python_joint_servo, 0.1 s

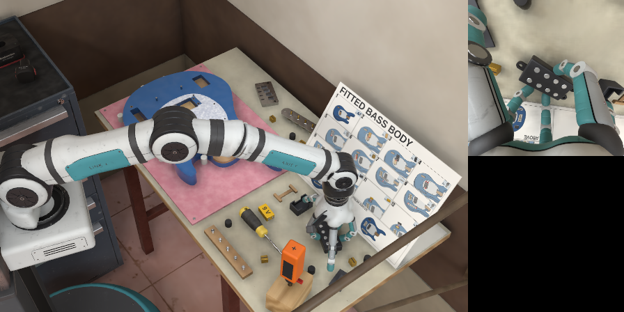R joints 15 67 51 0 62 -79, 753 -185 17, 0 0 -100, 43 90 0, 158, tips 0 -115 130, 32 -11 148, 69 95 130, -18 25 147, -30 -9 147. Torso joints 665. Base. Camera 231 -989 1354, 21 64 -74, 94 -33 -2
arm.servo_j([0.261, 1.168, 0.894, -0.001, 1.077, -1.383])
arm.gripper.move(0.158)
arm.move_thumb(0.000, -0.115, 0.130)
arm.move_index(0.032, -0.011, 0.148)
arm.move_middle(0.069, 0.095, 0.130)
arm.move_ring(-0.018, 0.025, 0.147)
arm.move_little(-0.030, -0.009, 0.147)
torso.move(0.665)
base.move(0.000, 0.000, 0.000)

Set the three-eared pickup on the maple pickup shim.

arm.servo_j([0.262, 1.155, 0.899, 0.000, 1.084, -1.385])
arm.gripper.move(0.144)
arm.move_index(0.023, -0.008, 0.145)
arm.move_middle(0.069, 0.095, 0.129)
arm.move_ring(-0.012, 0.019, 0.144)
arm.move_little(-0.022, -0.007, 0.145)
